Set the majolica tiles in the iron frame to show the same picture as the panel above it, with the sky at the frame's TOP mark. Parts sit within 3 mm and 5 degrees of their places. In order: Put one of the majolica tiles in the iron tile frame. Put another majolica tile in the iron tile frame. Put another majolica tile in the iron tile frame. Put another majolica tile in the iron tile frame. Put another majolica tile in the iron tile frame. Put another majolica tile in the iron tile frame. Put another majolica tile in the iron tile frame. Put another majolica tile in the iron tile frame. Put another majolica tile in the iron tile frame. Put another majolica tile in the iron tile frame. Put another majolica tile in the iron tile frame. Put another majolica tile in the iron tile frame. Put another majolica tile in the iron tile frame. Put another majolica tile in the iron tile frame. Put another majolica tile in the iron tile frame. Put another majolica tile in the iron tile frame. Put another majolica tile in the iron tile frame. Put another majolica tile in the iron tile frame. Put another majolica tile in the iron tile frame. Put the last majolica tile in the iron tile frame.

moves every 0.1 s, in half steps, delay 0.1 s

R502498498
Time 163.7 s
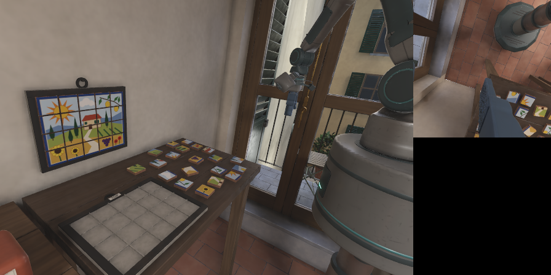C520 R602549496500600500451500413090e620413435

B503502500
B512507500
B524514500
R493498495 B535521500
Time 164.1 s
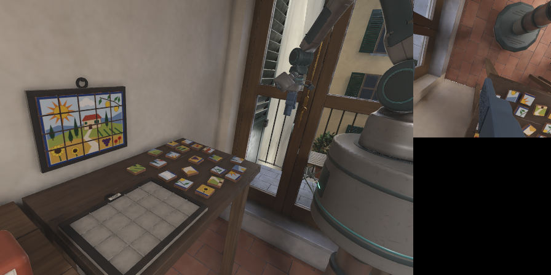C520 R600549496500600500451500413090e618413435

B544527500
B552531500
B556533500
B557534500
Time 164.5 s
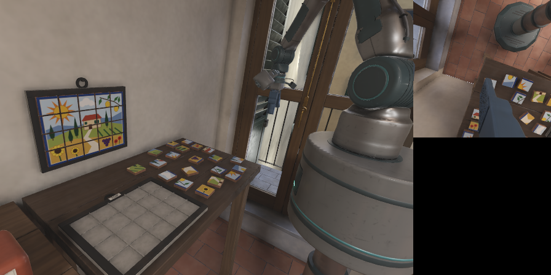C520 R577549495500600500451500413090e598413435

B554533500
B549530500
B542525500
B532519500
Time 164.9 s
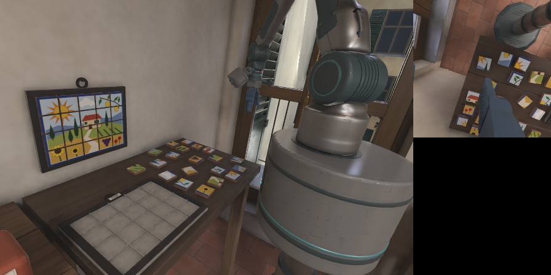C520 R552549494500600500451500413090e572413434

B520512500
hold
hold
hold
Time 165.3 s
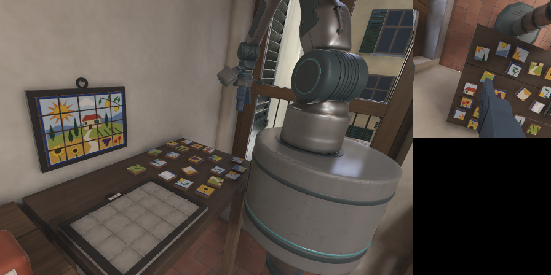C520 R544549494500600500451500413090e562413433

hold
hold
hold
hold
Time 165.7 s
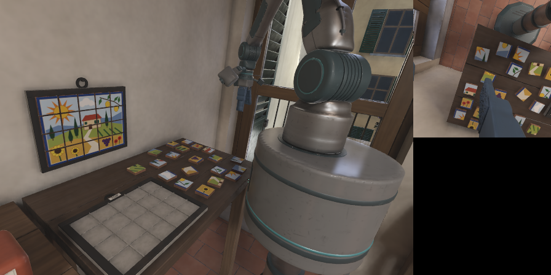C520 R544549494500600500451500413090e562413434

hold
hold
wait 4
Re501506496
hold
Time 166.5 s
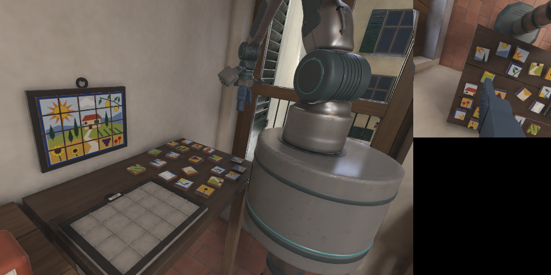C520 R544549494500600500451500413090e562413434

R501496496e502510491
Re502510491
Re502516489
Re504516489
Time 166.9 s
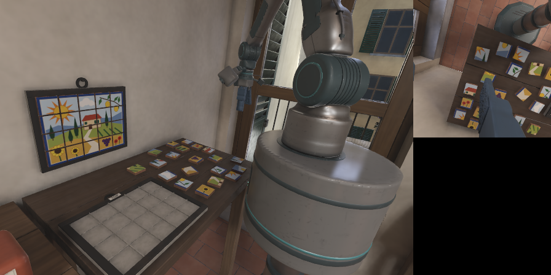C520 R544549494500600500451500413090e562415432

Re504518487
Re503518485
R500496498e503520485
Re505524483
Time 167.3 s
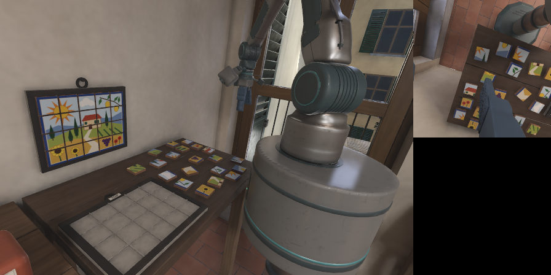C520 R544549494500600500451500413090e563418429

Re505526483
Re504526481
R502496498e506528480
Re506530480
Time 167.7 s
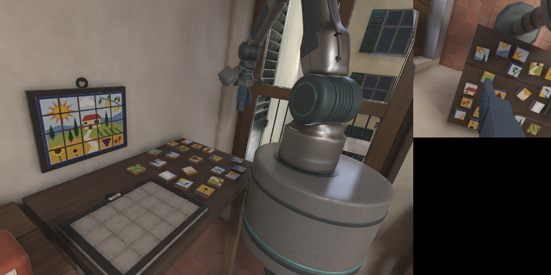C520 R544549494500600500451500413090e565423425

Re506532480
Re506534480
Re506536480
Re506536480
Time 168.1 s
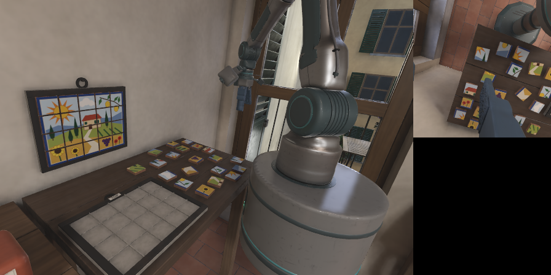C520 R544549494500600500451500413090e566429420

Re504536481
Re505538483
Re505538483
Re505538485
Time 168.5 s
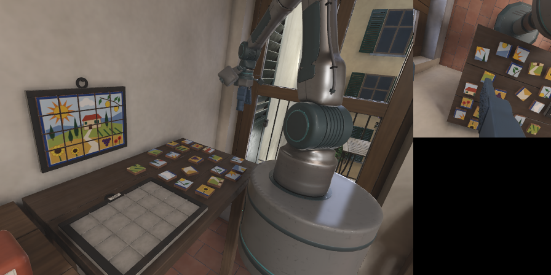C520 R544549494500600500451500413090e567436415

Re503538485
Re503538485
R500498498e504540487
Re504540487
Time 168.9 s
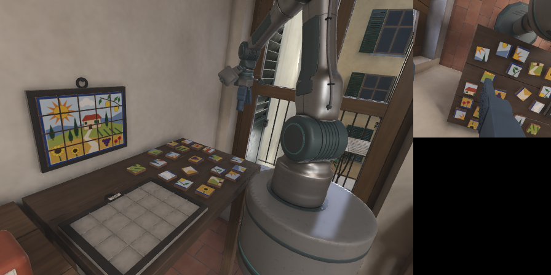C520 R544549494500600500451500413090e568444412

Re504540487
Re504540489
Re502540489
Re502540491
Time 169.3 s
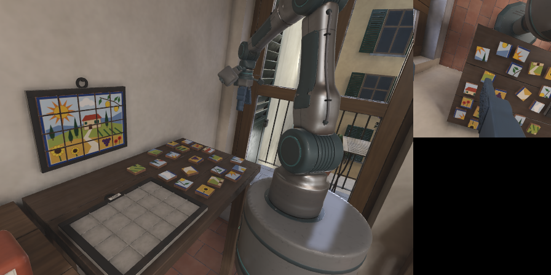C520 R544549494500600500451500413090e569452408

Re502540491
Re502540491
Re503542493
Re501542494
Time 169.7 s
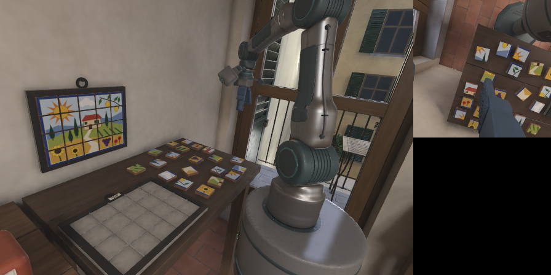C520 R544549494500600500451500413090e570460406

Re501542496
R502498498e501542496
Re501542496
Re502542498
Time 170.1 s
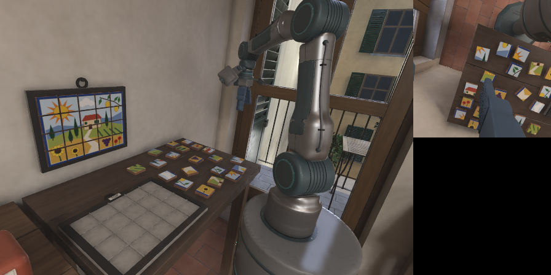C520 R544549494500600500451500413090e571468404

Re500542498
Re500544500
Re500542500
Re500536500
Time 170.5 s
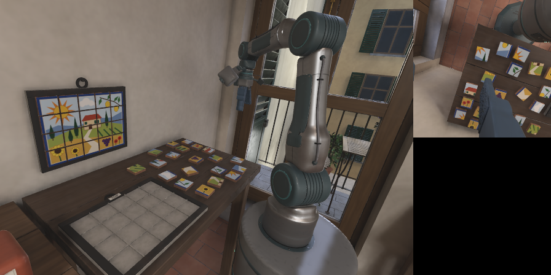C520 R544549494500600500451500413090e571477403

Re498530502
Re498526502
R500500498e498524502
Re498520502
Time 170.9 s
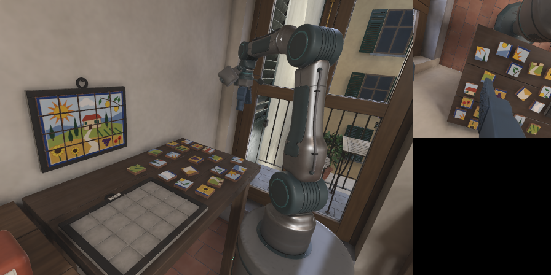C520 R544549494500600500451500413090e571483403

Re498518502
hold
Re498514502
hold
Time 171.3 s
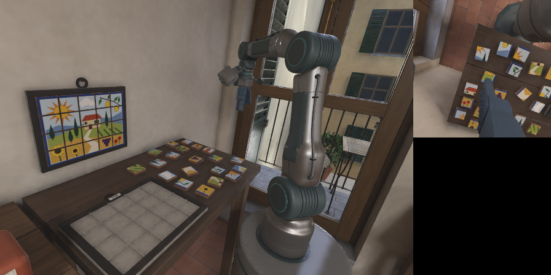C520 R544549494500600500451500413090e571487403

R501500496
hold
hold
hold
R501502496500498500470
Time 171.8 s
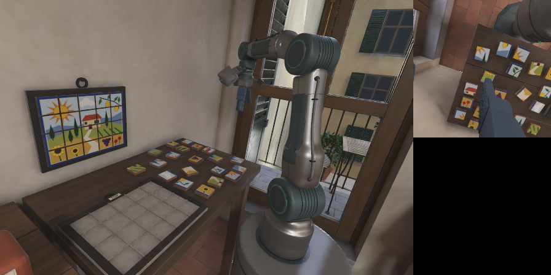C520 R544549494500600500451500413090e571488403

R503510493498498502500
R504530489496498503500
R506550487
R506572487498498500500
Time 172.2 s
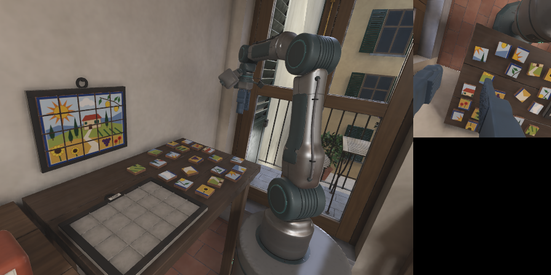C520 R544554493499600499452498412060e571488403

R505586485498498500500
R507594482498498502500
R507596482498498502500
R507594482498498502500
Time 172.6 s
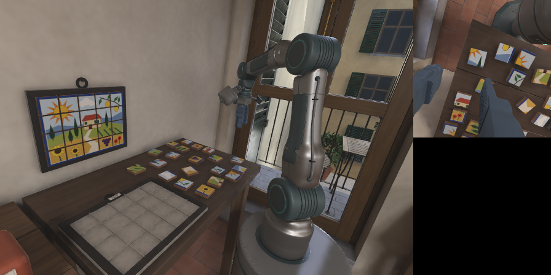C520 R545572490498600497453497412060e571488403

R505596483498498500500
R505596483498498500500
R505594483498498502500
R505584485498498502500
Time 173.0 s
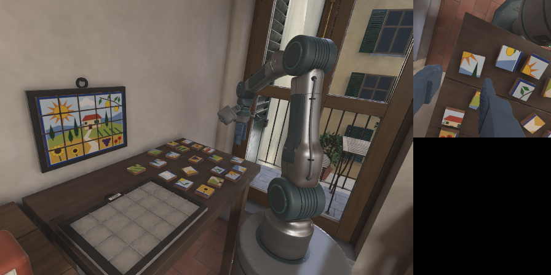C520 R546592487498600495454495411060e571489407

R506570487498498502500
R504548491498498500500
R503532493498498500500
R501516496
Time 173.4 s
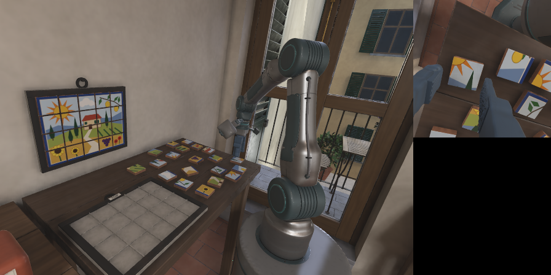C520 R547606486497600493456493411060e569490412

hold
R502500498500500502500
hold
hold
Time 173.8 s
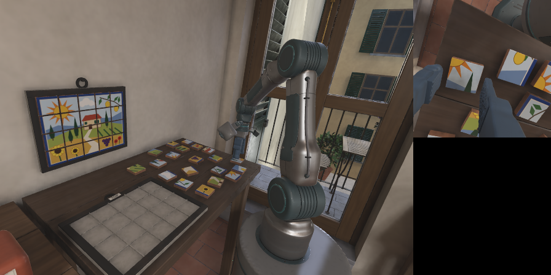C520 R547608485496600493456492410060e569491413

hold
hold
hold
R501494496
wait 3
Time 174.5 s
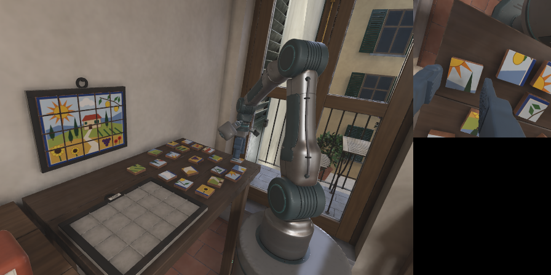C520 R547607485496600493456492410060e569491413

R500508500
R500516502
R500522500
R500520498502500500500
R500522498
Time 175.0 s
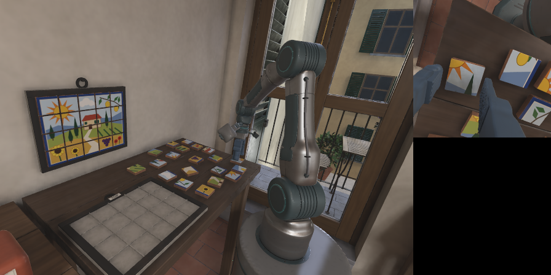C520 R547610486496600493456492410060e569491415

R502520498
R502512498
R502502498500500500490
hold
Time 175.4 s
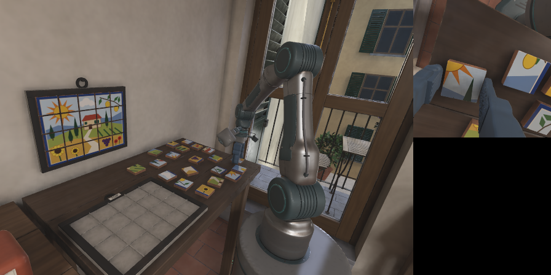C520 R547614486496600493456492410060e568492417

hold
hold
R499494496
R499470496500500500494
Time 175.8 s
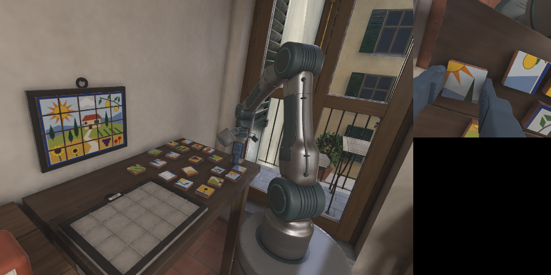C520 R547614486496600493456493410055e568492417

R499448496500498500500
R498450492500494502500
R493472483500486500500
R481486465500474500500
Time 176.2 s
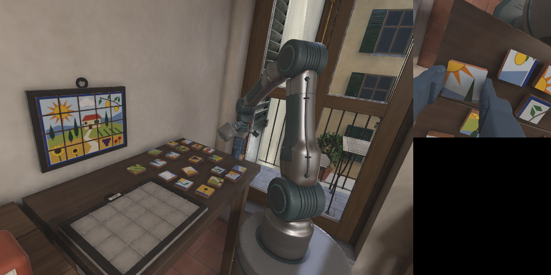C520 R547607485496600493458492410055e569491413

R469490447500460500500
R454490423500448500500
R443494407500440500500
R438496400498434500500
